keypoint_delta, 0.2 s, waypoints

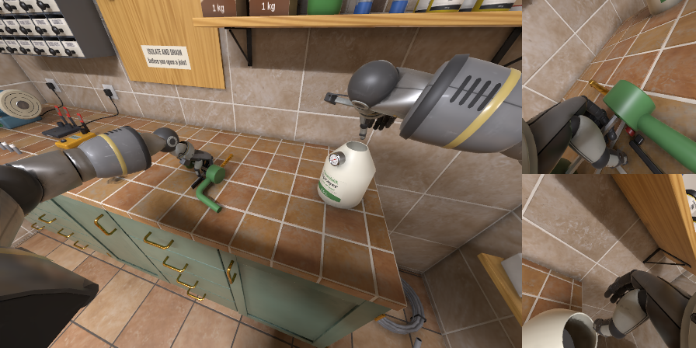R 289 208 439, 24 95 22, 69 -33 65, 35, tips 13 16 104, 18 63 105, 3 64 105, -10 63 102, -23 65 92. L -207 427 524, 0 100 0, -69 0 -73, 12, tips 12 -7 104, 16 -31 92, 4 -33 88, -9 -32 88, -18 -35 88. Camera 442, 0 64 77, 100 0 0

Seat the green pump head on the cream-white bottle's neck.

R500500500496501497503498503t500500500i500500500m500500500r500499500l499499500 L500499500505500505494500494t501500499i496509490m501508489r501509490l504508493
